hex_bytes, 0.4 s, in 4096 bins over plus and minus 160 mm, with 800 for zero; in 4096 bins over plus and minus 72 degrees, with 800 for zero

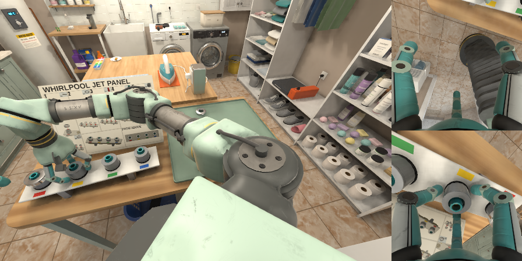R -412 469 277, 0 100 0, -97 0 -22, 58, tips 0 -37 146, 32 19 147, -32 18 147. L -437 296 75, 0 100 0, 51 0 86, 142, tips 0 82 147, 71 -41 147, -71 -41 147. Base. Head -59 45. Camera 557, 0 71 71, 100 0 0

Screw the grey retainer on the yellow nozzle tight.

7FE7FF7FE80480335E97A800800800800800800800800800800800800800800800000800800800800800800800800800800800800800800
